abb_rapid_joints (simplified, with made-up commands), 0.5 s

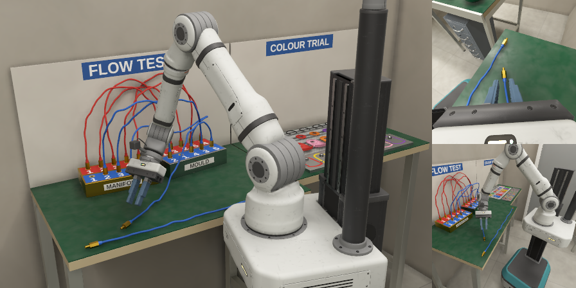R joints 62 40 116 52 54 29, 383 -305 865, 46 49 -74, 73 -69 0, 21. Torso joints 501. Base. Camera 451 1033 1532, -22 -91 -35, -97 24 -2
MoveAbsJ [61.8,39.7,116.3,51.7,53.6,28.9], v10, fine, tool0;
g_MoveTo 21.4;
Set_torso [500.7];
Set_base [0.0,0.0,0.0];

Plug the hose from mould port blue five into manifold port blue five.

MoveAbsJ [58.0,43.2,117.3,57.4,49.9,24.0], v100, fine, tool0;
Set_base [0.2,0.0,0.0];
